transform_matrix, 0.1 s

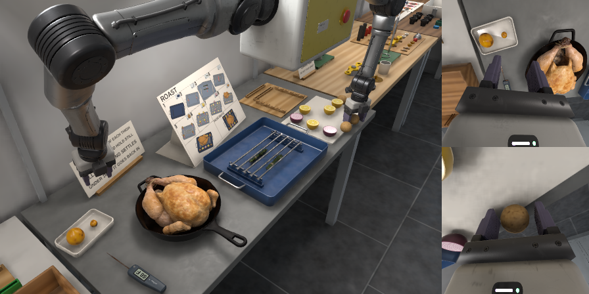R -23 -539 28, 0 0 -100, -48 -88 0, 66. L 266 533 230, 30 -6 -95, -22 -98 -1, 50. Base. Camera -490 858 875, 54 -60 -60, -74 -67 0
right matrix: 0.880 -0.475 0.001 -0.023 -0.475 -0.880 -0.005 -0.539 0.003 0.003 -1.000 0.028; gripper: 0.066
left matrix: 0.927 -0.219 0.304 0.266 -0.210 -0.976 -0.063 0.533 0.310 -0.005 -0.951 0.230; gripper: 0.050
base: 0.000 0.000 0.000

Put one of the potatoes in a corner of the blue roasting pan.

right matrix: 0.880 -0.476 0.001 -0.023 -0.476 -0.880 -0.005 -0.539 0.003 0.004 -1.000 0.028; gripper: 0.062
